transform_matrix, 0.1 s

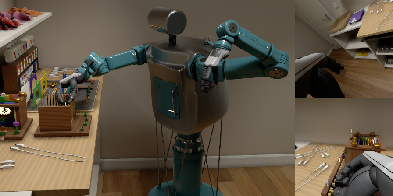R 707 48 139, 36 57 -74, 83 -56 -2, 13, tips 15 32 124, 24 60 126, 7 61 125. L 297 469 246, 0 0 -100, -91 -42 0, 96, tips 15 12 123, 21 -106 124, 4 -106 125. Base. Camera 1285 1536 638, -53 -80 -30, -84 55 1
right matrix: 0.422 0.830 0.364 0.707 0.605 -0.557 0.569 0.048 0.675 -0.020 -0.737 0.139; gripper: 0.013; thumb: 0.015 0.032 0.124; index: 0.024 0.060 0.126; middle: 0.007 0.061 0.125
left matrix: 0.422 -0.906 -0.002 0.297 -0.906 -0.422 -0.002 0.469 0.001 0.002 -1.000 0.246; gripper: 0.096; thumb: 0.015 0.012 0.123; index: 0.021 -0.106 0.124; middle: 0.004 -0.106 0.125
base: 0.000 0.000 0.000

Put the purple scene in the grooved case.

right matrix: 0.421 0.831 0.365 0.706 0.605 -0.557 0.569 0.045 0.676 -0.019 -0.737 0.162; gripper: 0.015; thumb: 0.015 0.031 0.124; index: 0.024 0.062 0.126; middle: 0.007 0.062 0.125
